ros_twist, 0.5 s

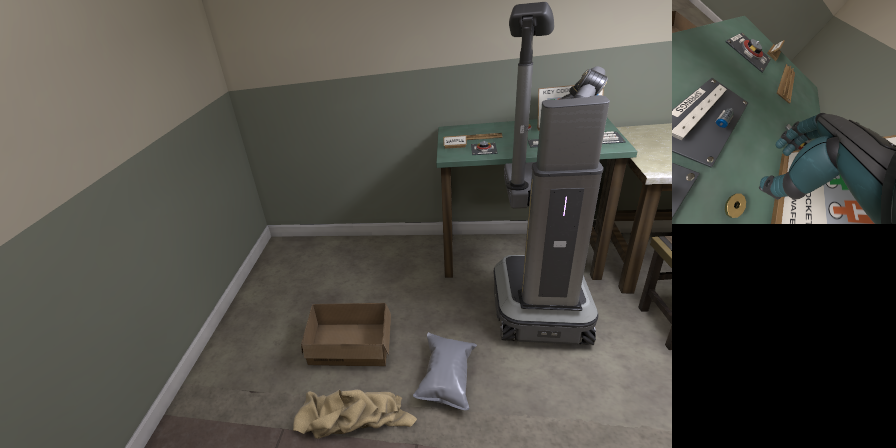R 499 -109 106, 0 1 -100, 29 96 1, 38, tips 12 14 105, 20 65 105, 5 65 105. Base. Camera -1815 417 948, 81 27 -52, 22 -96 -16

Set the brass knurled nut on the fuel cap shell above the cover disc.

twist: {linear: {x: 0.018, y: -0.042, z: -0.083}, angular: {x: 0.01, y: 0.01, z: 0.22}}
gripper: {position: 0.038}
thumb: {thumb_x: 0.000, thumb_y: 0.000, thumb_z: 0.000}
index: {index_x: 0.000, index_y: 0.000, index_z: 0.000}
middle: {middle_x: 0.000, middle_y: 0.000, middle_z: 0.000}
cmd_vel: {linear: {x: 0.000, y: 0.000}, angular: {z: 0.000}}
